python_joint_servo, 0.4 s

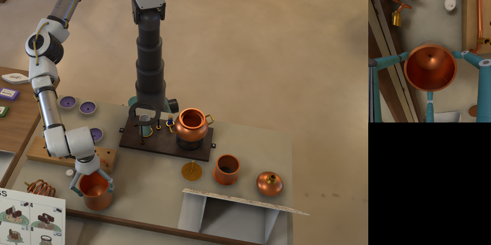R joints 55 41 -61 48 -113 76 69, 628 -382 122, 0 0 -100, -40 91 0, 101, tips 0 -54 199, 49 29 199, -51 31 199. Torso joints 485. Base. Camera 1334 -332 1365, -57 23 -79, 31 95 6
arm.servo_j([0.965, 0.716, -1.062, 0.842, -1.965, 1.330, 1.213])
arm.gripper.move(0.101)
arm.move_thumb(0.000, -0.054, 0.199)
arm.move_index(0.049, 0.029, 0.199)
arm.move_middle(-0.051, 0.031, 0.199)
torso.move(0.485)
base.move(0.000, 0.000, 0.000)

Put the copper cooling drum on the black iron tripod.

arm.servo_j([0.984, 0.849, -1.062, 1.192, -1.942, 1.466, 1.412])
arm.gripper.move(0.086)
arm.move_thumb(0.000, -0.022, 0.194)
arm.move_index(0.008, 0.005, 0.191)
arm.move_middle(-0.009, 0.004, 0.191)
